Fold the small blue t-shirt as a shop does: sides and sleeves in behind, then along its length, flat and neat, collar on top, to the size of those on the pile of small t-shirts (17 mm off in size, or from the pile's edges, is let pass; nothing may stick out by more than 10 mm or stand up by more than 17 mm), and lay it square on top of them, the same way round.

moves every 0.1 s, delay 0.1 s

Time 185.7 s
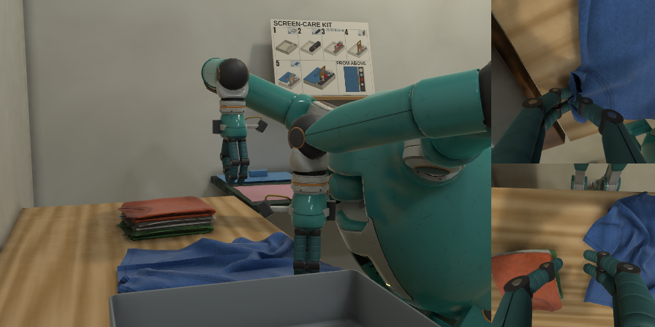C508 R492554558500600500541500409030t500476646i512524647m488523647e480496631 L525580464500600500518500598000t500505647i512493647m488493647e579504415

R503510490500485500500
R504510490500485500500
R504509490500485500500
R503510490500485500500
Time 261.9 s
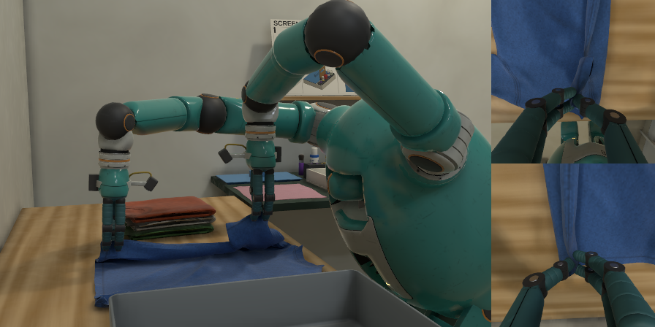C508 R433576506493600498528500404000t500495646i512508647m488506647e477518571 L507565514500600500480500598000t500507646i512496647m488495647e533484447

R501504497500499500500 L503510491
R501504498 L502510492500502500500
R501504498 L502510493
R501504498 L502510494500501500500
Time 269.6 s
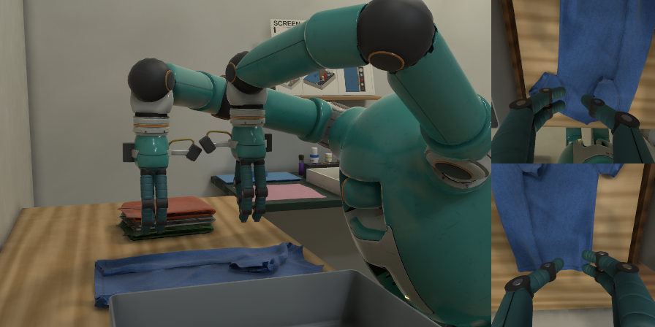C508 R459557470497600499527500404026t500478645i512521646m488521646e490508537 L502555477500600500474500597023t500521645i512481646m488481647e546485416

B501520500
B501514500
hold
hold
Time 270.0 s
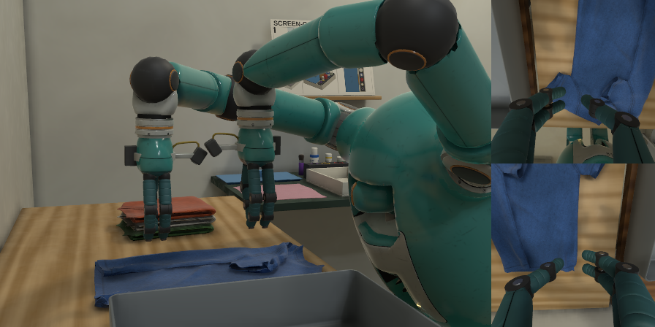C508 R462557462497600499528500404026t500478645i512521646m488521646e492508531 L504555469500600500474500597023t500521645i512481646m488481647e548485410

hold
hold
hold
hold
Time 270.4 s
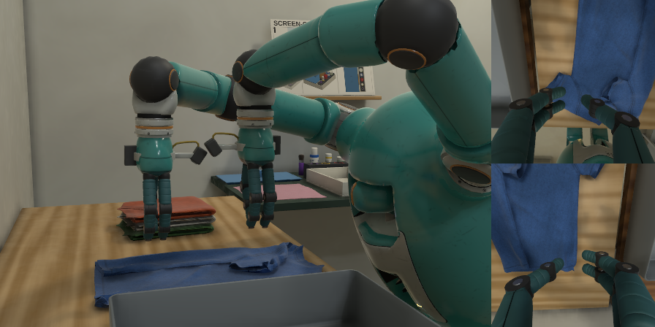C508 R461557462497600499527500404026t500478645i512521646m488521646e492508531 L504555469500600500474500597023t500521645i512481646m488481647e548485410

hold
hold
R496505499500500501500t500498500i500503500m500502500 L506505498500502500500t500504500i500495500m500496500
R491510498499501502500 L511511495500504500500
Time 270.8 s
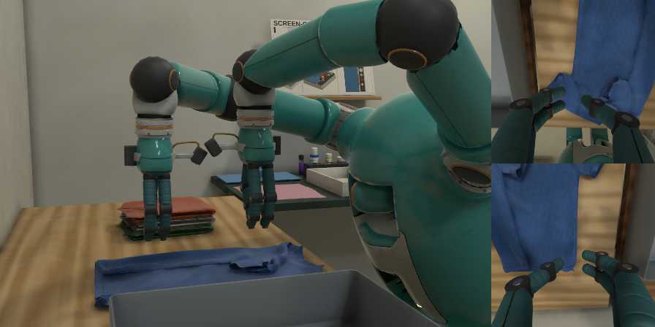C508 R461558462496600499528500404027t500477645i512522646m488521646e492508531 L505555469500600500475500597024t500521645i512480646m488480647e548485410

R490512497499501502500m500502500 L513513493500504500500
R490512497499501502500 L513513493500504500500i500499500
R490512497499500502500 L514513494500505500500
R489512497499500502500 L513513494500505500500
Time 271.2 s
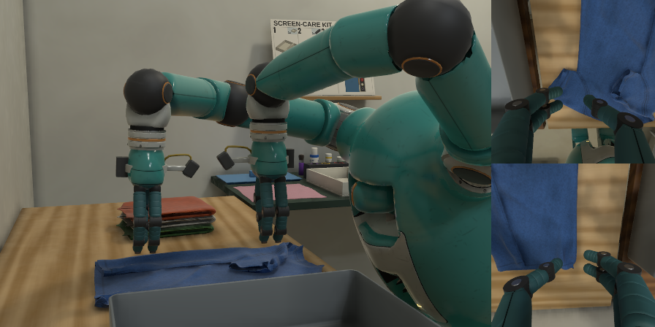C508 R456563461493600498526500404031t500476645i512524646m488523646e492511530 L510561466500600500482500598031t500524645i512477646m488477647e551487406

R489511498499501503500 L513513494500504500500
R490512498499501503500 L514513494500504500500
R490512498 L514512494500505500500
R490511497499500502500 L512511495500505500500
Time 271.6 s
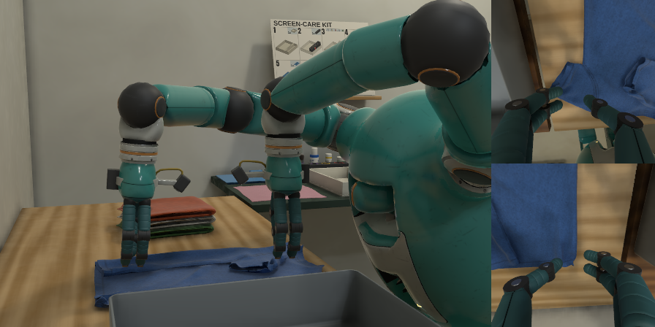C508 R452568460490599497526499403031t500476645i512524646m488523646e492515528 L516566464500600500488500599031t500524645i512477646m488477647e554490402

R494506498 L508508497
R498502500
L500500500
hold
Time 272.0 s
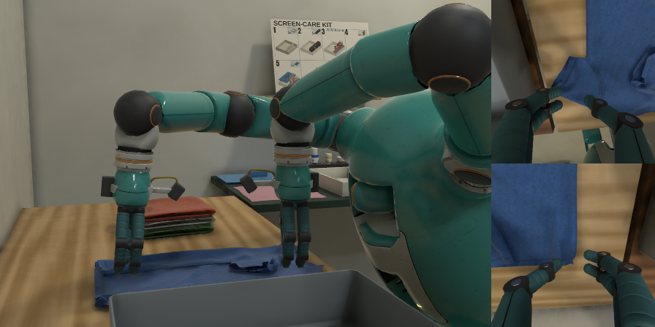C508 R450570460488599496526499403031t500476645i512524646m488523646e493516527 L518568463500600500491500600031t500524645i512477646m488477647e555491401

R499501500 L500501499m500501500
R497507499500500501500 L500507494499501500500t500496499i500502499m500503499
R495513498499500501500 L501514490t500500501i500499500m500501500e502504497
R494515497498500501500 L501517489499501499500t500497500i500502500m500502500
R494513498498500502500 L501516490498502499500t500501501i500500501m500499501
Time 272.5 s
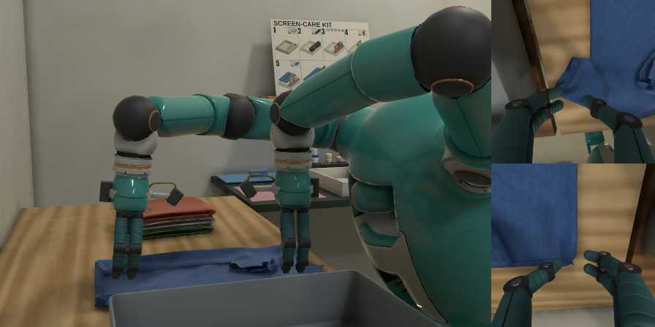C508 R448573459488599495526498403031t500476645i512524646m488523646e492518527 L518572460500600499492501600028t500523645i512477646m488478646e556493400

R495513498499500502500 L501515492t500501500m500499500
R496512499499500502500 L501513495499501500500
R498511499 L500512496499501500500
R498510500 L500511498
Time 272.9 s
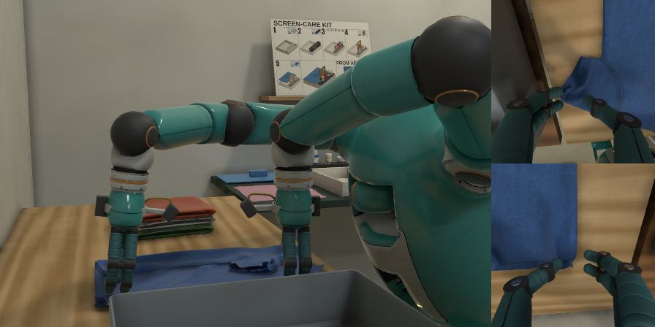C508 R446578458485599493526497403031t500476645i512524646m488523646e492521528 L519578457501600497494503600029t500524646i512477647m488478647e555496399

R499510499 L500511499
R500509499 L500510500
R500508499 L499509500
R499508500 L500508499
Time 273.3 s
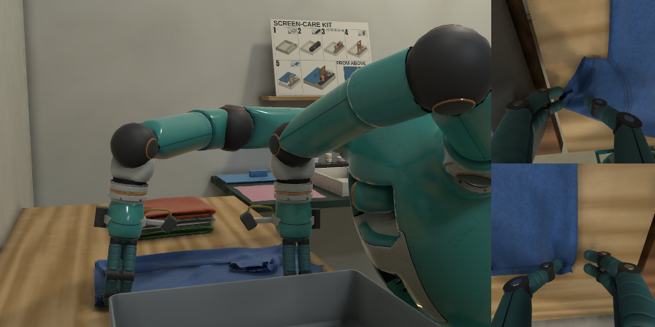C508 R446583458485599493526497403031t500476645i512524646m488523646e492523527 L519583457501600497494503600029t500524646i512477647m488478646e553498399

R499507500 L500507499
R500506500500501501500 L500506500
R500504499
hold
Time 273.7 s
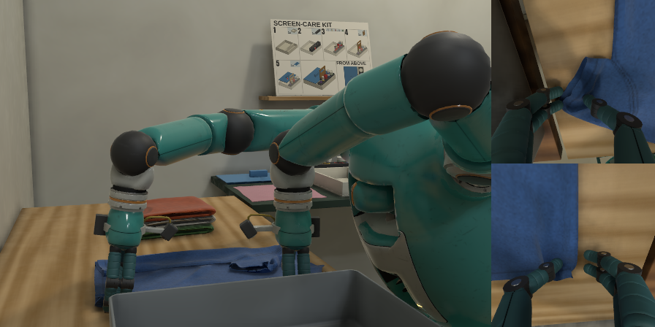C508 R446585458484598493525498403031t500476645i512524646m488523646e492524527 L519586456501600497494503600029t500523645i512477647m488478646e553499399

hold
R500502501t500503500i500497500m500496500 L500501500t500496500i500505500m500504500
R499502502t500504500i500496500m500495500 L500501502m500505500
R499501502t500504500i500496500 L499501503t500495500i500506500
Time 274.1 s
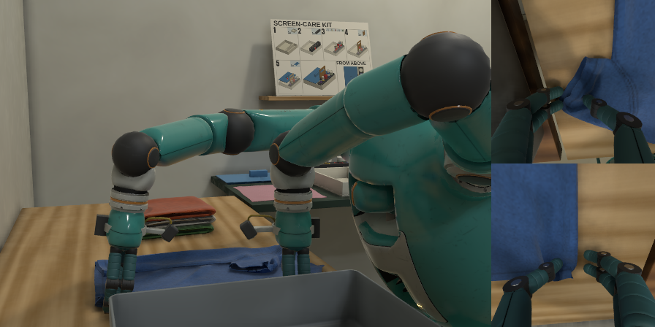C508 R446585458483598494525498403028t500477645i512523646m488522646e492524527 L519586457501600497494503600025t500522645i512479647m488479647e553499399

R499501502t500504500i500496500m500495500 L499501502t500496500i500506500m500505500
R499501502t500504500i500496500m500495500 L500500502t500496500i500506500m500505500
R499501502t500504500i500496500m500495500 L500500502t500496500i500506500m500505500e497495505
R499501502t500504500i500496500m500495500 L500500503t500496500i500506500m500505500e497496504
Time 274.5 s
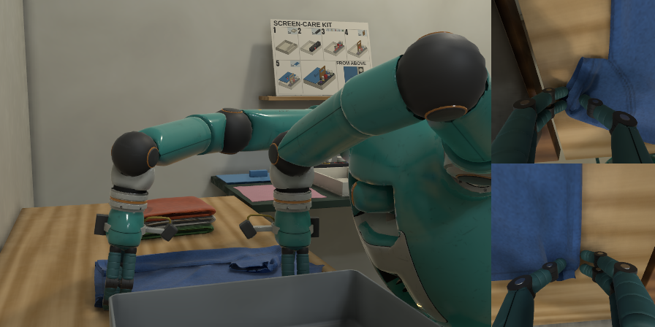C508 R445585459484598494525498403018t500482645i512518646m488516647e491524529 L519586458501600497494503600014t500516645i512486647m488485647e551498400

R499501503i500496500m500495500 L499500503t500496500i500506500m500505500
R499501503t500504500i500496500m500495500 L500500502t500496500i500506499m500505500
R499501502t500503501i500496501m500495500 L500500502t500496501i500506500m500505500
Rt500503501i500496501m500495500e500497502 L500500502t500496501i500506500m500505500
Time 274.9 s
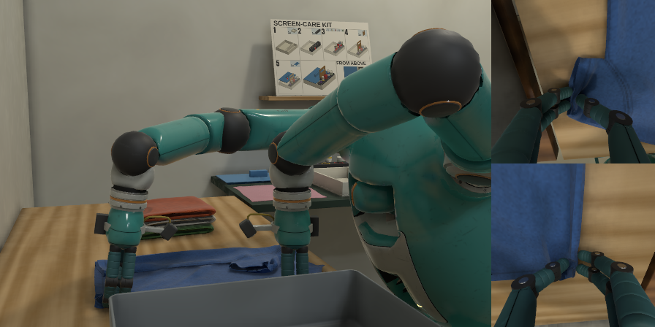C508 R445585460484598493525498403008t500487645i512514646m488510647e490524530 L519586459501600497494503600003t500512645i512493647m488490647e551498401

Rt500504500i500495500m500495500 Lt500495500i500505500m500505500
Rt500505500i500494500m500495500 Lt500494499i500505499m500506499
Rt500505500i500494500m500495500 Lt500493499m500507499
Rt500505500i500494500m500494500 Lt500495498i500506498m500504498
